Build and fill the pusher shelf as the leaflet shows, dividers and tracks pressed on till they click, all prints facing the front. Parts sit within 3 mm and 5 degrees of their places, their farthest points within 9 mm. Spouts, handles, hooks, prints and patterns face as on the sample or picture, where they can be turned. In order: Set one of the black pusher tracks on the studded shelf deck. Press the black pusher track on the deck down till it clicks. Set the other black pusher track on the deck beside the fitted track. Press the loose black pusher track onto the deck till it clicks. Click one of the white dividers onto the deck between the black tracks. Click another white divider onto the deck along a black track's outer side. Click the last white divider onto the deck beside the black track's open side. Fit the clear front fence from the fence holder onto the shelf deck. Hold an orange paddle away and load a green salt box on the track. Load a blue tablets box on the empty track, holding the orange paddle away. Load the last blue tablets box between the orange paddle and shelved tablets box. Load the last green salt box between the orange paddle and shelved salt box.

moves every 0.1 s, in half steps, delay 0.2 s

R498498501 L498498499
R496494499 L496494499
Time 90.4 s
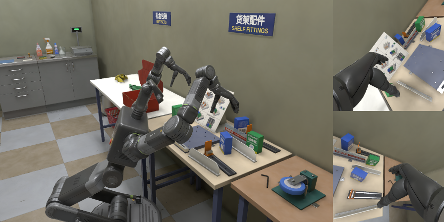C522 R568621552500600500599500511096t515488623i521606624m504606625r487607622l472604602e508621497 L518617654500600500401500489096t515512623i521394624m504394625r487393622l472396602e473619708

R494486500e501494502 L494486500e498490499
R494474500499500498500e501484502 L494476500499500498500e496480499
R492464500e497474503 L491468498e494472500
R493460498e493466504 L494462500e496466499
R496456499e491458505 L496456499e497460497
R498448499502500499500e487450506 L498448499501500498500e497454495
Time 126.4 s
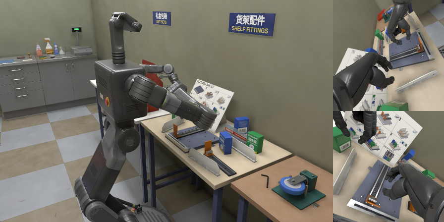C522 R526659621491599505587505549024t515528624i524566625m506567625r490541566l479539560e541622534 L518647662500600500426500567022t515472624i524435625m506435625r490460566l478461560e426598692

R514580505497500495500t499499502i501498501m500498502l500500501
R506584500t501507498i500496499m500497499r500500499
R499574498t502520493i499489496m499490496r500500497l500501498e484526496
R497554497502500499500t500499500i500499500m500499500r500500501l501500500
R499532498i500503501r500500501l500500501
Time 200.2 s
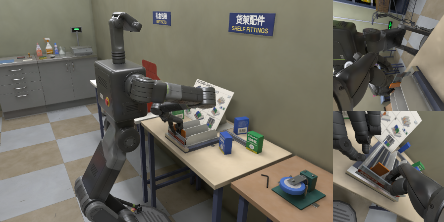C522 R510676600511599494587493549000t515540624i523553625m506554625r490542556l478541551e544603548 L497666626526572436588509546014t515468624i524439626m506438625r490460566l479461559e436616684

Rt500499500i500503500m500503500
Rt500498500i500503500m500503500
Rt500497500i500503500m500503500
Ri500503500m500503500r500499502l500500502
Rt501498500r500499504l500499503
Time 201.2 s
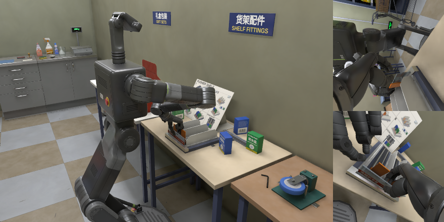C522 R510676600511599494587493549011t515534624i523560625m506560625r490541560l478540554e544604548 L497666626526572436588509546014t515468624i524439626m506438625r490460566l479461559e436616684

R501472498501500502500
R499462498502500501500
R499466496505500503500t500505500i500496500m500495500l500500501
R499480496507500504500
R499492498507500504500t500505500i500495500m500495500
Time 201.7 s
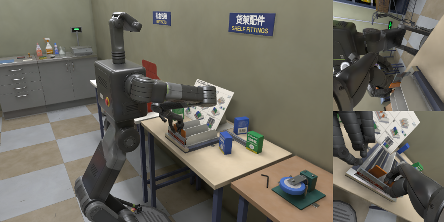C522 R511671600511599495587493549012t515533624i523560625m506560625r490540566l479539559e545601547 L497666626526572436588509546014t515468624i524439626m506438625r490460566l479461559e436616684

Rt500504500i500495500m500495500e500494500
R499502498t500504500i500495500m500495500
R499510498t500504500i500495500
R498516499t500505499i500497499m500498499r500500499l500500499
R499518496t501512496i499494498m500494497r500500497l500501498
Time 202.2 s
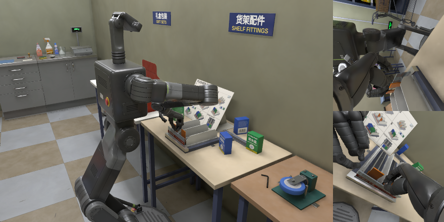C522 R511669600508600499587493549000t515540624i523553626m506552625r490541567l479539560e546599546 L497666626526572436588509546014t515468624i524439626m506438625r490460566l479461559e436616684

R499518496500500500500t501513495l501500497
R499518496499500502500t500504498i500498499m500498499r500500497l501501497
R497520497t500506498i499497499m500497499r500500497
R498522494r500500497l500501498
R497524495r500501498
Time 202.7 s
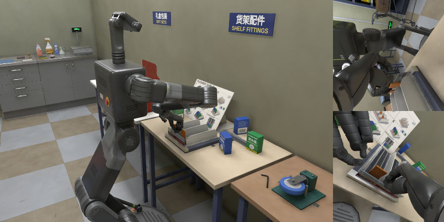C522 R510674600508600499587494549000t515543624i524551625m506550625r490541563l479539557e546602545 L497666626526572436588509546014t515468624i524439626m506438625r490460566l479461559e436616684

R498530494499500502500
R498532494
Rr500500501l500500501
hold
hold
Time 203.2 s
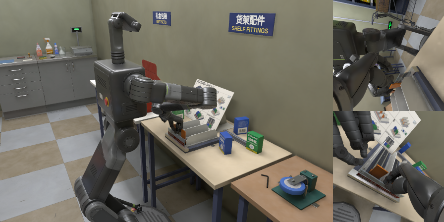C522 R510674600508600499587494549000t514545623i524552626m507552625r490541561l479540555e546603545 L496666625526572436588509546014t515468624i524439626m506438625r490460566l479461559e436616684

Lt504499500i500495501
Lt527487497i502479502m501488504r500501505l500500501
Lt545469484i503446492m501456504r498491535l500501513
Lt544453469i502434479m499428490r494449554l492479540
Lt520447458i500445473m498430477r493405531l483436537
Lt497457463i500470478r493412500l481423513
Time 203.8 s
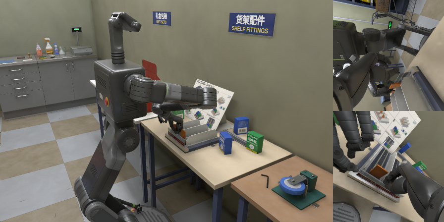C522 R510674600508600499587494549000t514545623i524552626m507552625r490541562l478540556e546603545 L496666625526572436588509546028t552448617i527401625m507409631r490459589l479462568e436616684

Lt490476478i500488488r499450482l487439486
Lt494492494i499500500m499498498l496474484
Rt501504498m499497499 Lt500507506i493522518m499523514r501505504l499494494
Lt494521513i490555529m499569515r503545516l502519512
Rt502503498 Lt482535512i493580522m501595481r506587496l511562511
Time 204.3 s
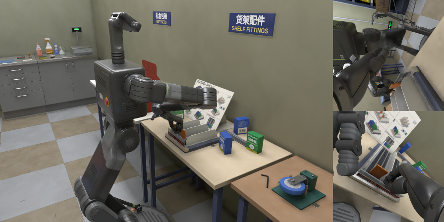C522 R510674600508600499587494549000t514545623i524552626m507552625r490541562l478540556e546603545 L496666625526572436588509546027t560399576i526360601m505354609r483362604l459380588e436616684

Lt469543501i498570507m502574453r507584459l517577481
Lt472536494i501542497m502533455r504548447l514556462
Lt481524493i500514497l509519463
Lt490511498i500504499m500501494
Lt495502497m500500497r500500497l501500494
